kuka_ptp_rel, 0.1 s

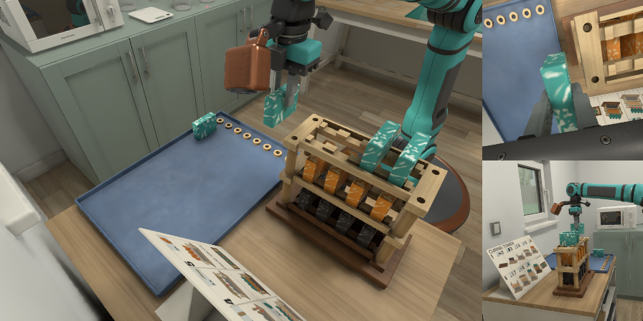R joints 15 11 70 0 98 -18, 735 -176 1117, 0 -1 -100, -6 100 -1, 25. Camera 1153 128 1436, -50 -51 -70, -71 71 -1

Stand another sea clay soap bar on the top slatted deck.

PTP_REL {A1 -1.70, A2 -0.71, A3 0.22, A4 -0.01, A5 0.50, A6 1.69}
GRIP(0.6)
